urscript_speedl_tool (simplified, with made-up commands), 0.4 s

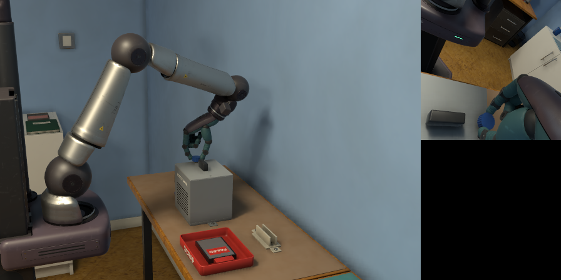R -36 491 1445, 0 100 0, -100 0 6, 9, tips 15 30 124, 15 65 125, 6 44 73, -10 40 65, -21 39 59. Camera 1493, 0 29 96, 100 -1 0

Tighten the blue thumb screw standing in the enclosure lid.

speedl(in_tool([0.000, 0.000, 0.003, 0.01, 0.00, 1.66]), a=5)
rq_move(255)
set_thumb([0.003, 0.019, -0.010])
set_index([0.003, -0.016, -0.008])
set_middle([0.000, 0.001, -0.006])
set_ring([0.000, 0.000, -0.006])
set_little([0.002, 0.001, -0.006])
